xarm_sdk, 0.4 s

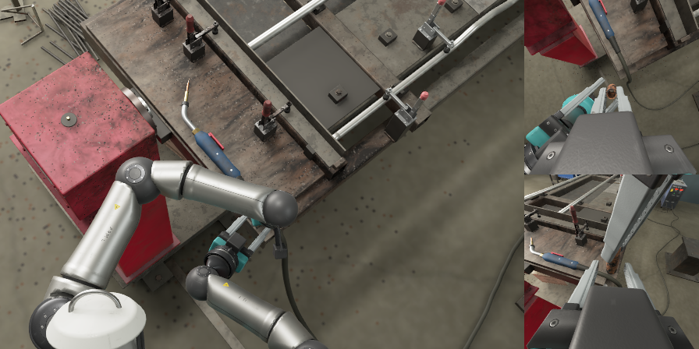R 458 150 1024, 84 21 -50, 25 -97 0, 46. L 468 152 1063, 10 23 -97, 92 -39 1, 17. Camera 122 -89 2372, 29 22 -93, 76 -64 9
right.set_servo_cartesian([457.7, 150.3, 1023.9, 180.0, -60.0, 14.4])
right.set_gripper_position(489)
left.set_servo_cartesian([468.2, 151.6, 1062.8, 179.7, -14.9, 67.4])
left.set_gripper_position(185)

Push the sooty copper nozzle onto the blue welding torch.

right.set_servo_cartesian([471.6, 152.9, 1017.0, 179.9, -60.1, 14.5])
right.set_gripper_position(64)
left.set_servo_cartesian([468.1, 151.7, 1062.9, 179.7, -14.9, 67.4])
left.set_gripper_position(7)
